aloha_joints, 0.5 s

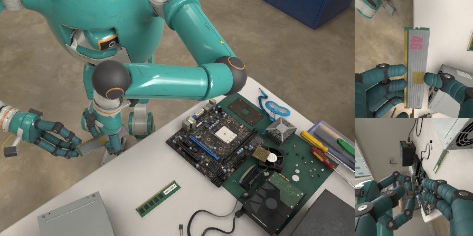R joints 101 64 -74 108 -44 16 -54, 536 57 184, 16 94 -29, -4 -29 -96, 26, tips 0 -22 146, 12 21 147, -12 21 147. L joints 97 58 -41 102 -84 101 109, 505 115 167, -4 -25 -97, 73 65 -20, 24, tips 0 23 130, 12 -18 131, -12 -18 130. Torso joints 353. Camera 930 337 835, -61 -5 -79, -9 100 0
[1.688, 1.006, -0.709, 1.787, -1.463, 1.766, 1.905, 0.19, 0.000, 0.023, 0.130, 0.012, -0.018, 0.131, -0.012, -0.018, 0.130, 1.757, 1.109, -1.285, 1.877, -0.763, 0.283, -0.950, 0.20, 0.000, -0.022, 0.146, 0.012, 0.021, 0.147, -0.012, 0.021, 0.147, 0.353]

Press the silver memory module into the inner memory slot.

[1.688, 1.006, -0.709, 1.787, -1.463, 1.766, 1.904, 0.07, 0.000, 0.020, 0.128, 0.012, -0.016, 0.130, -0.012, -0.015, 0.129, 1.787, 1.058, -1.322, 1.847, -0.784, 0.251, -0.926, 0.20, 0.000, -0.022, 0.146, 0.012, 0.021, 0.147, -0.012, 0.021, 0.147, 0.353]
